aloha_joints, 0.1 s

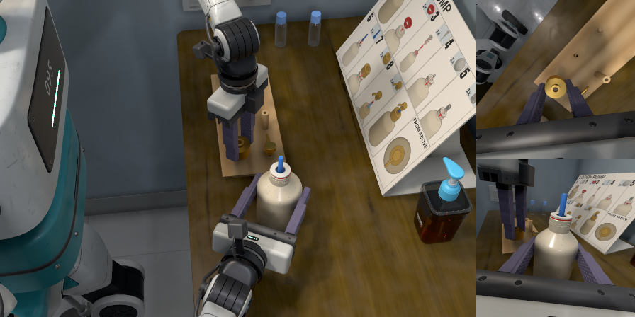R joints 32 33 -77 95 -127 -5 -12, 455 85 71, 45 87 -17, 89 -46 -1, 79. L joints 95 47 -120 114 -98 65 29, 394 214 52, 0 0 -100, 63 78 0, 42. Torso joints 358. Base. Camera 326 -552 926, 5 64 -76, 99 -11 -2
[1.653, 0.824, -2.091, 1.992, -1.718, 1.126, 0.508, 0.33, 0.563, 0.567, -1.338, 1.665, -2.219, -0.084, -0.213, 0.62, 0.358, 0.000, 0.000, 0.000]

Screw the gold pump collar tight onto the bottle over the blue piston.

[1.723, 0.783, -2.048, 2.000, -1.629, 1.188, 0.858, 0.29, 0.560, 0.568, -1.331, 1.670, -2.218, -0.076, -0.215, 0.57, 0.357, 0.000, 0.000, 0.000]
